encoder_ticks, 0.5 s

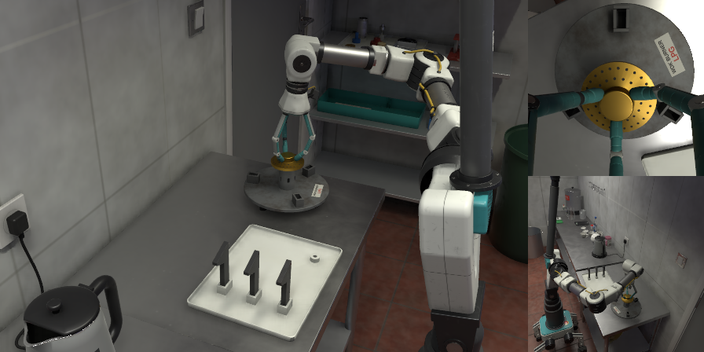R joints 127 71 -106 99 -84 94 77, 541 -377 135, 9 -2 -100, -63 77 -7, 34, tips 0 -22 199, 20 12 199, -21 13 199. Torso joints 212. Base. Camera 37 989 897, 34 -80 -50, -92 -40 2
3492,2859,843,3175,1091,3118,2929,34,0,-22,199,20,12,199,-21,13,199,212,0,0,2048

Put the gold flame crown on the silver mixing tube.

3485,2861,842,3178,1088,3110,2930,19,0,-16,197,9,7,195,-9,7,195,213,0,0,2048
